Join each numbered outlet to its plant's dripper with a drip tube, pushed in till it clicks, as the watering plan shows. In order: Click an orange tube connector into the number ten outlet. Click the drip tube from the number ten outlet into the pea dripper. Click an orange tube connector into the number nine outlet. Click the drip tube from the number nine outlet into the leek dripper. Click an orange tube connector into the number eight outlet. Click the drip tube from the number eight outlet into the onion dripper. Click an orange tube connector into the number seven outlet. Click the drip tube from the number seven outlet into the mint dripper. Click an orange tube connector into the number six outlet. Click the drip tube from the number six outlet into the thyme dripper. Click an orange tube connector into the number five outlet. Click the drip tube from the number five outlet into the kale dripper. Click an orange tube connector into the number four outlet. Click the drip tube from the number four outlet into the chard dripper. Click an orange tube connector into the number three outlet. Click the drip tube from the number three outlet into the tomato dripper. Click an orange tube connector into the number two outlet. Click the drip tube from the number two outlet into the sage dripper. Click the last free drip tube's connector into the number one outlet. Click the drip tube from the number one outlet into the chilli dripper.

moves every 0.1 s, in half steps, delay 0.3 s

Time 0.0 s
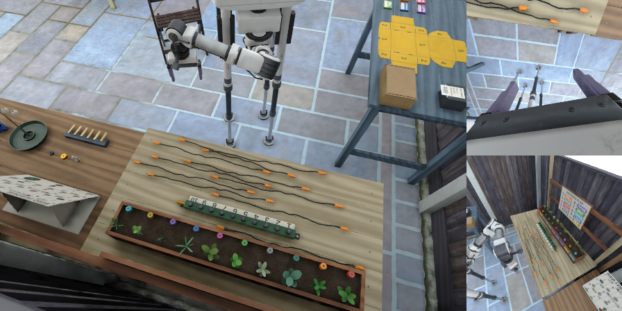C560 R442709472499600500400499493110e526681457

hold
R500496500
R500484500e500484500
R500468500e500468500
R500456500e500458500
R500450500e499454502
R500450500e499456502
R500460500e500462500
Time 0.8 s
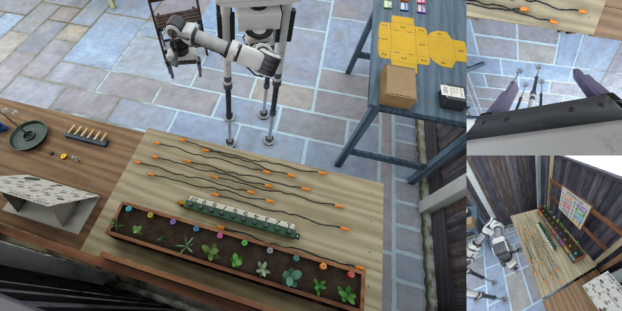C560 R442704472499600500400499493110e526677457

R500466500e500462500
R500462500e500462500
R500462500e500462500
R500464500e500462500
R500464500e500462500
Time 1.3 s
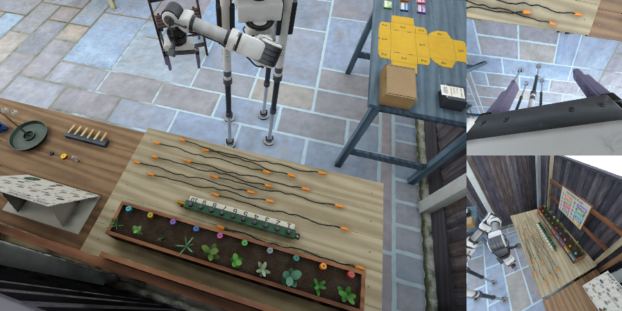C560 R442692472500600500400500493110e526666458

R500468500e501464498
R500482500e501474496
hold
hold
hold
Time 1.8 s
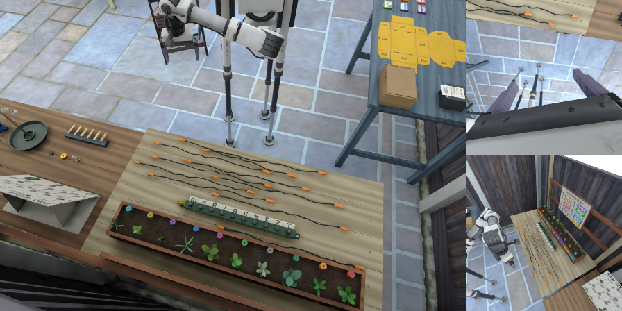C560 R442683472499600500400499493110e526655458

hold
hold
B503502498
B510507491
B520513483
B531519475
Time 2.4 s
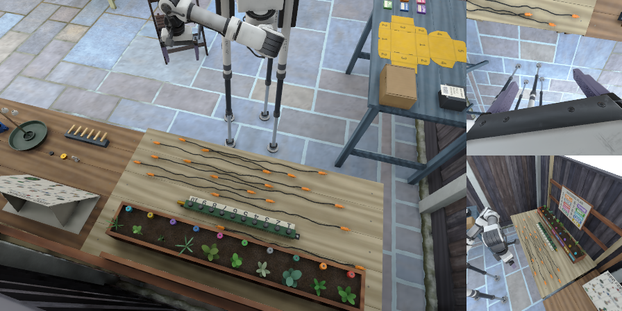C560 R442683472500600500400500493110e526654457

B540524468
B546529461
B551532457
B554533455
B556534454
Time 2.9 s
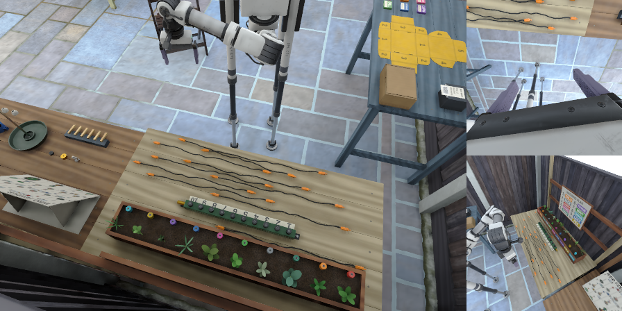C560 R442683466500600500400500500110e525654445

B555533454
B552531456
B547528461
B540525467
B531520473
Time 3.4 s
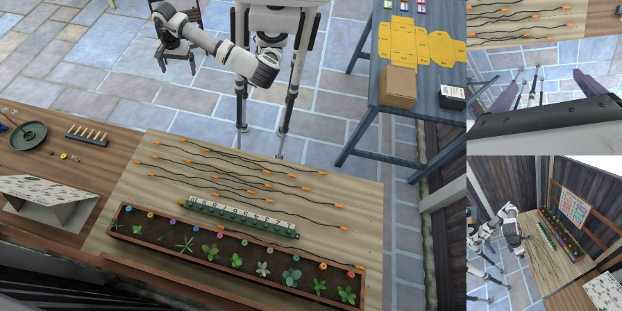C560 R440683452500600500402500517110e517654418

B522514481
B512508490
hold
hold
hold
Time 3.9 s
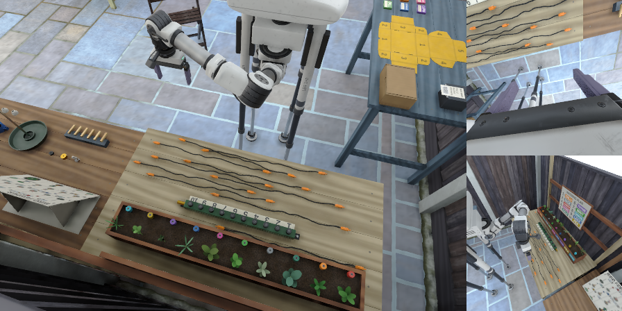C560 R436683443500600500404499529110e510654400

hold
hold
hold
hold
hold
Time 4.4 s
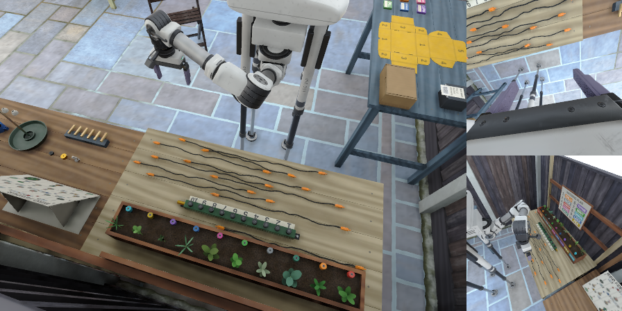C560 R436683443500600500404500529110e509654399

R500502503503500500500
R498502511506498501500
R499504518510498503500e504500499
R497506527512498503500e509498498
R498506534518496504500e508500497
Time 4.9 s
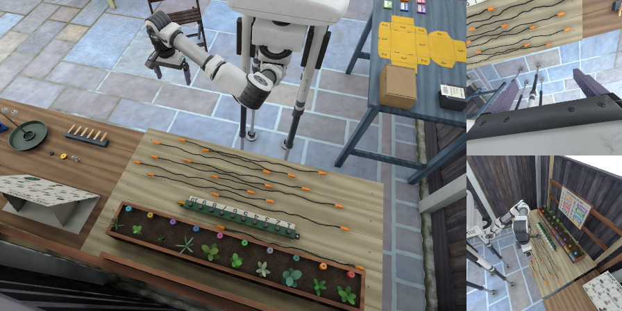C560 R436683443499600502404499529110e510654399

R496506542524494505500e509502496
R497504550528492504500e511504495
R497500557532490504500e512504493
R495496564537486503500e514504492
R495490568541484502500e517506493
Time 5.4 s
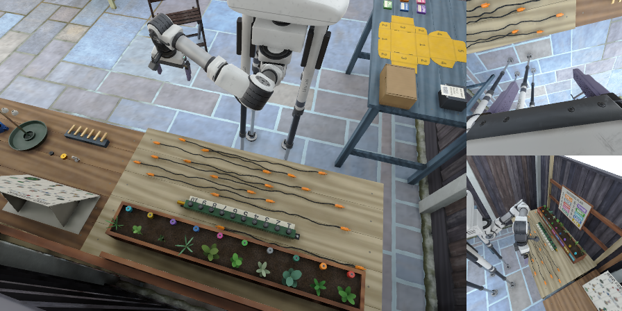C560 R435685452495598517403491524110e511655398

R495484571546482501500e518506491
R494474574550478501500e520508490
R492464573553474498500e521508492
R489456570555470494500e523508491
R485446563558468492500e523508491
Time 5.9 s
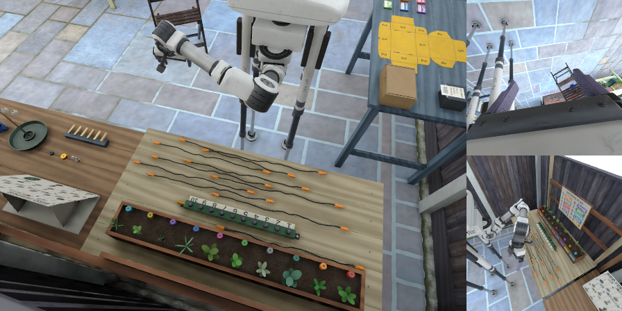C560 R434682470488585551401484505110e515655396

R479438553563464488500e525510489
R472434540565460484500e527512490
R465430523567456480500e528510492
R459432505569452476500e530510490
R452438485569450472500e530510490
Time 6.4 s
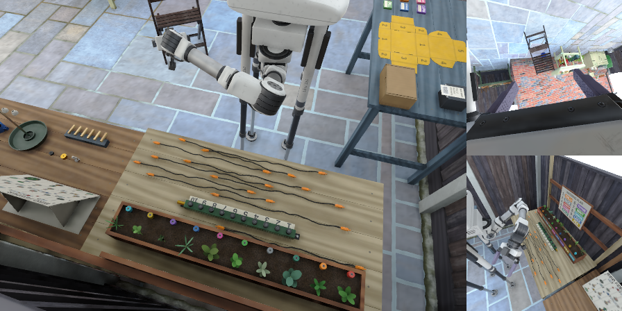C560 R429668487472550582405498469110e521657394

R448448469568450470500e527510493
R444466454565448467500
R443488445563446464500
R444510444559448462500
R448536449552448462500
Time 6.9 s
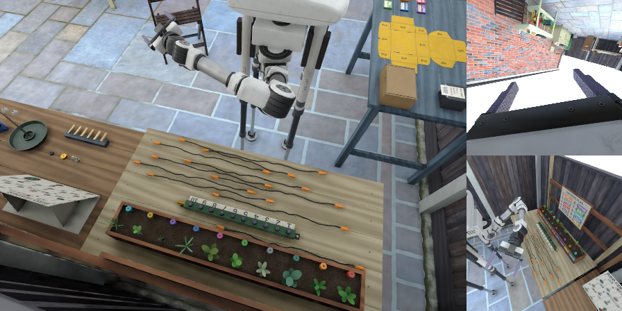C560 R417652484440507580432549445110e529659392

R454564454543450461500e486502501
R464586462535452460500e476502501
R476604461527450455500e472496503
R489614451518448457500e475492506
R504620435509446458500e482490509
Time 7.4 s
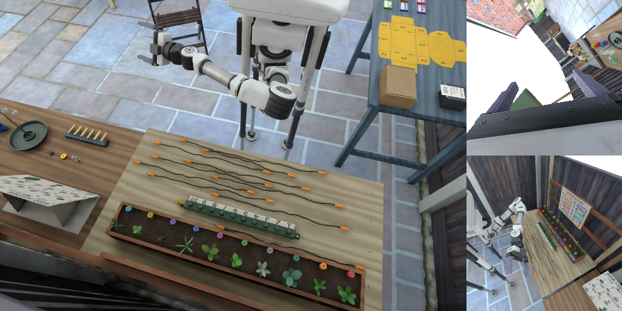C560 R403661471410503544483590459110e530660392

R521620410504442458500e493488508
R542616382498438457500e506488505
R566610357492434456500e522486503
R591600339490432455500e537486503
R617590332487430455500e550486503
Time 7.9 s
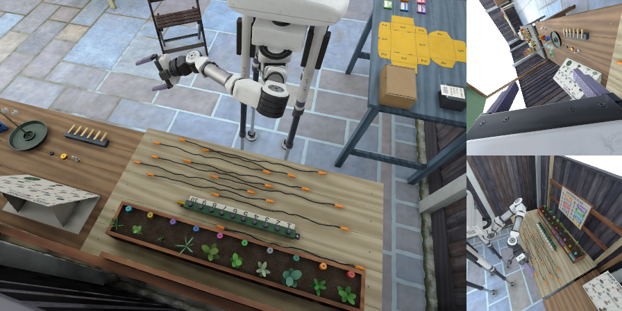C560 R405693452407537498537590477110e525659393

R643576330486428453500e558488505
R663560341487430452500e565488507
R678546360490432453500e569488509
R682534384491436454500e568490512
R677522410494442458500e562492514
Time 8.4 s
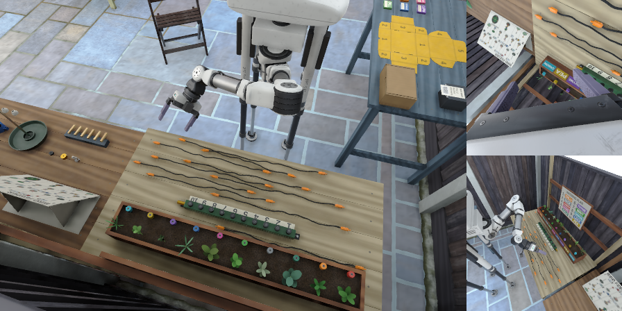C560 R435718409449566444576565507110e536657393

R665512434498450460500e556492516
R647504454498456464500e551492515
R631500469499460468500e543494515
R615496480502466472500e537494517
R596494489502472476500e532496514
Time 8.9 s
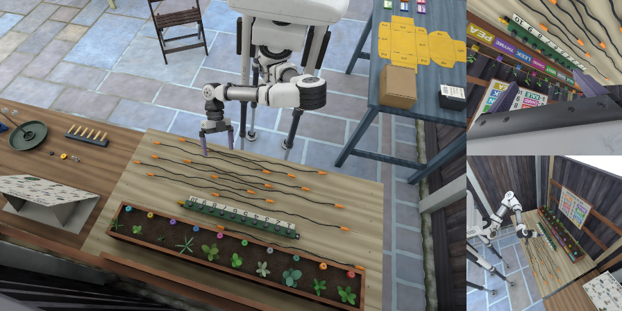C560 R482725385511571430581534548110e555655396

R575494494501478482500e525498511
R558494497501482484500e519498509
R542496499502486489500
R524496499501492494500
hold
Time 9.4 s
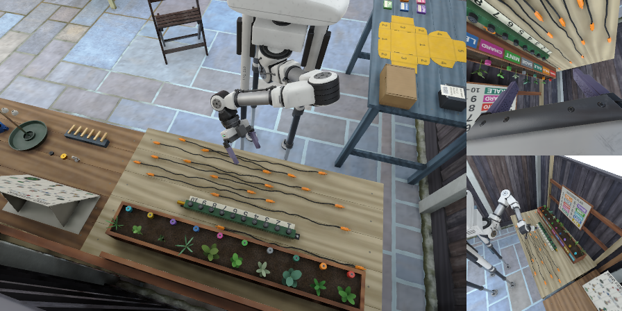C560 R509724381544566439571516568110e565654400

R502500499499500498500
hold
hold
R518504484500500500494
R537508466500500500483
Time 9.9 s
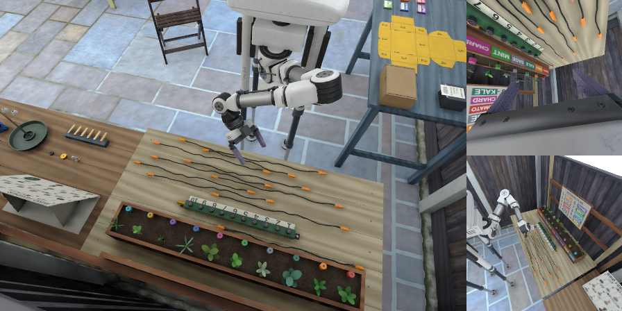C560 R513724381550564441568512572110e567654401

R555514447
R569518435500500500472e576522529
R577520429
R577522426500500500490e574532533
R577520426e568532535
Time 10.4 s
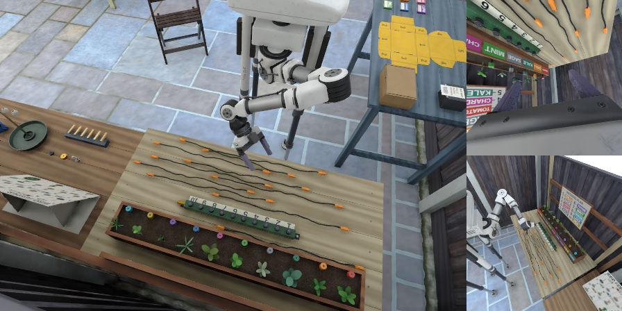C560 R523726372551564442568512572087e575655404

R577520426498502501491e562538534
R576520427e552534531
R576520427500500500493e547538527
R577520426e539536523
R577522426500500500494e530526520
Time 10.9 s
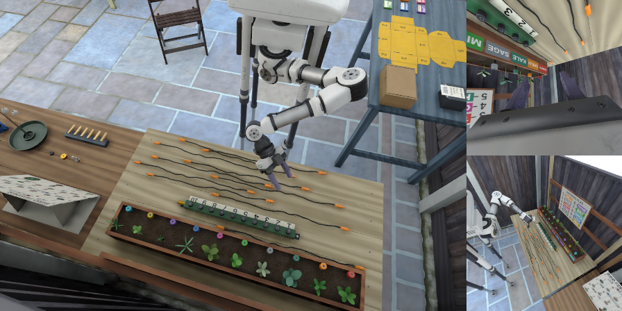C560 R544731353550564442568512572062e594663413

R577520426
R576520427498502501495
R576520427
R577520426
R576522424e504524495
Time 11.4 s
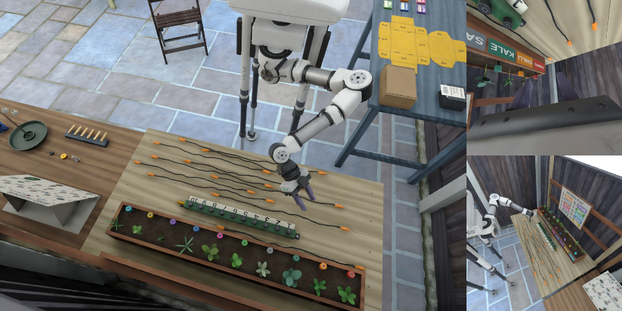C560 R565737333551564442568512572044e603671419

R574520426e496520488
R574520426
R574520426
R574520426
R574522426
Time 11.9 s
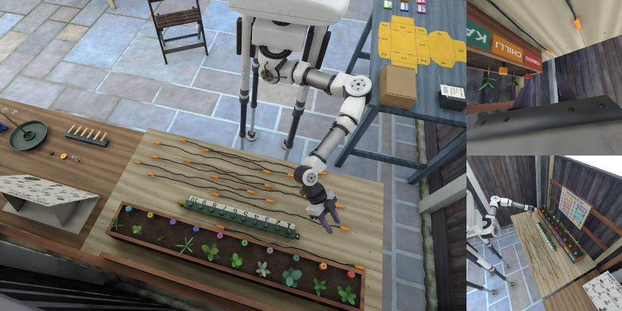C560 R587742313550564442568512572044e605678419

R573524427
R568530430e472540461
R551550445e470542462
R534566462
R515564479499500498500
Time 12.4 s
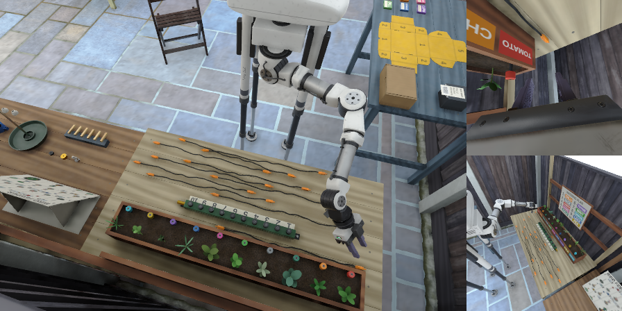C560 R608749294550564442568512572044e602688413

R500550493
R494526499
hold
R498502497
hold
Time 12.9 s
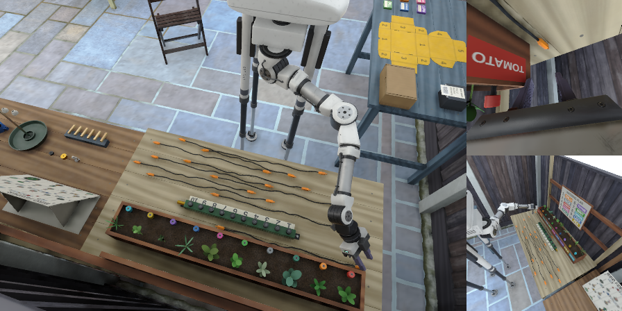C560 R615762287551564442568512572044e597699407

R499500498
hold
R500510497498500501494
R502530496
R505552494501500502489
R507562492501500502500
R505556494498500501494
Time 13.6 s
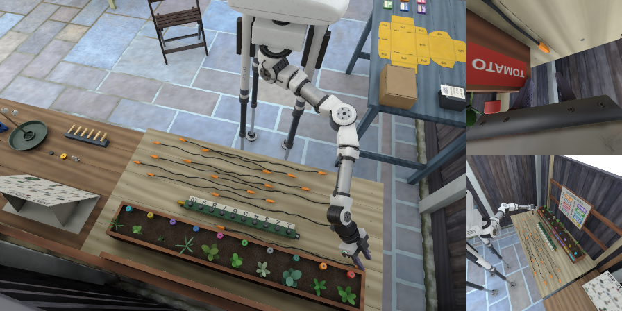C560 R615764287550563441568513572044e596700407

R504540499
R501532502
R500530500
R499522498500500500484
R500510500
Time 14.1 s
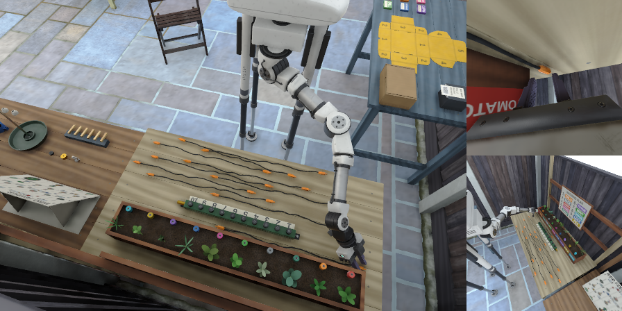C560 R616778286550564441568514572032e593709405

R500506500500500500482
hold
hold
hold
R502482503e508482501
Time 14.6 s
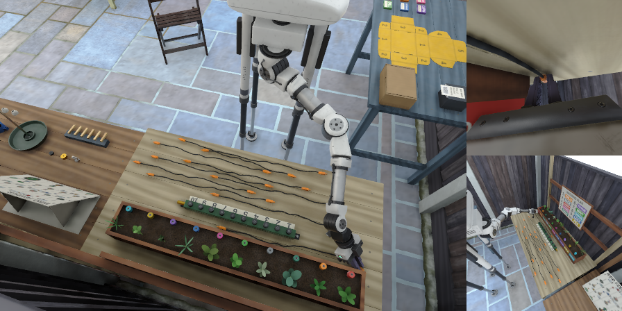C560 R616781286550563441568514572012e592712404

R503454508e521462512
R505426514501498502500e530448520
R503416518501496504500e531444525
R498410524500490510500e529442523
R493408528497484517500e526440525
R486412532497478522500
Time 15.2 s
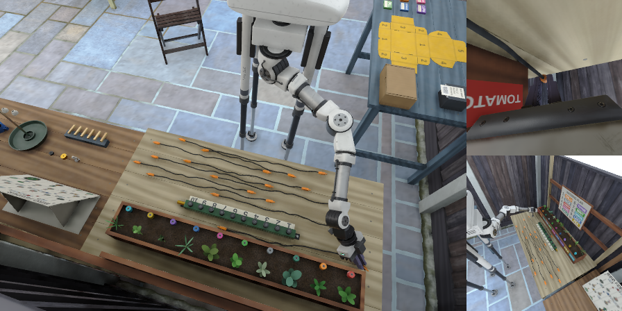C560 R617773287550564441568514572012e596705406

R483416535498472524500
R482418536496470525500
R482418536496472525500
R482418536497472527500e507456517
R482420536497470527500e505456516
